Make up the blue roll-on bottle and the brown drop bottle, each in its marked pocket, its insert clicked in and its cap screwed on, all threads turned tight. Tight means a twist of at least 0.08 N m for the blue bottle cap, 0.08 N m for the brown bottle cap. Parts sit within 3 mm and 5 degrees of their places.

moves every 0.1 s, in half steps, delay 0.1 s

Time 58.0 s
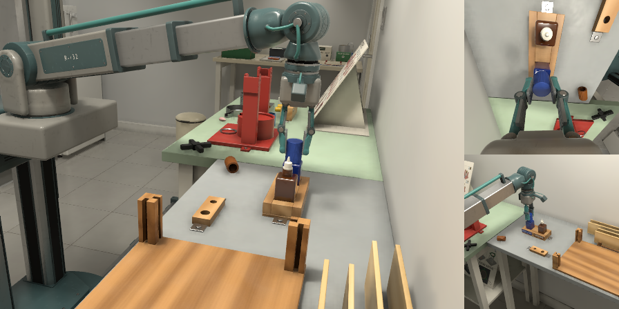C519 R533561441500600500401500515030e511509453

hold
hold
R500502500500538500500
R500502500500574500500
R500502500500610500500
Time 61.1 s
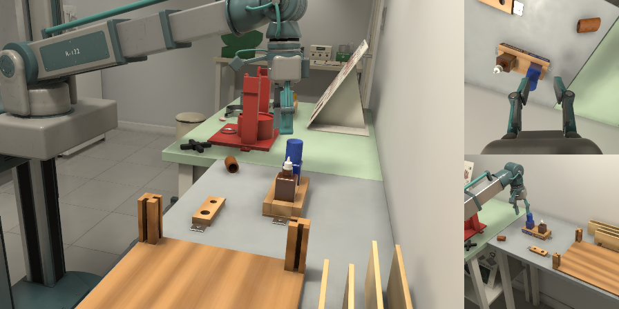C519 R526553450506599491482510598045e500502466

R431528588475374515500
R431530586475374519500
R433536584475376523500
R436546578475376525500
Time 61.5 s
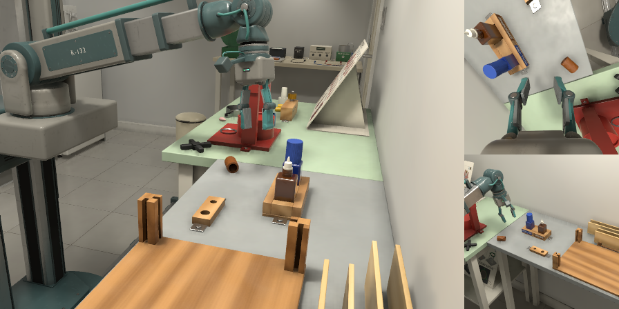C519 R514557465509598481421519558045e486507484

R443558563479392527500
R458572540488418529500
R475570519493450524500
R490558503499476518500
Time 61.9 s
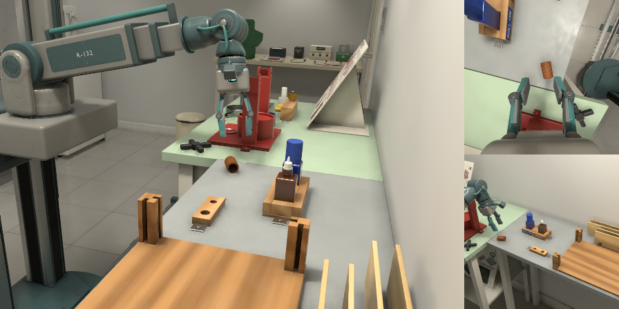C519 R504566476509596474400508496045e475516498

R496536498
R500518498502498504500
hold
hold
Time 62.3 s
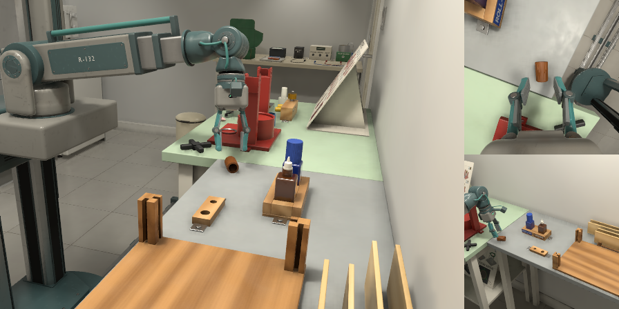C519 R502574476504597475401500485045e477522498

hold
R500510496
R500520492
R501530490
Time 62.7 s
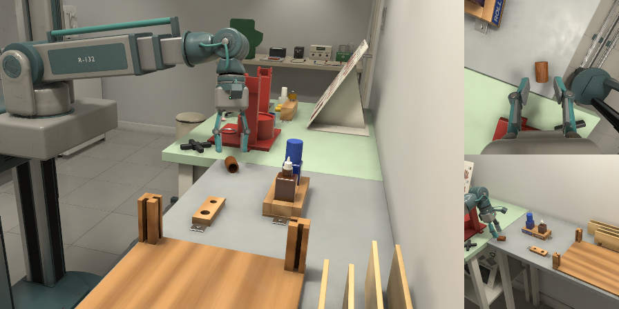C519 R502575476504597475401500486045e477523498

R501532490
R502530492
R500526492
R500518494
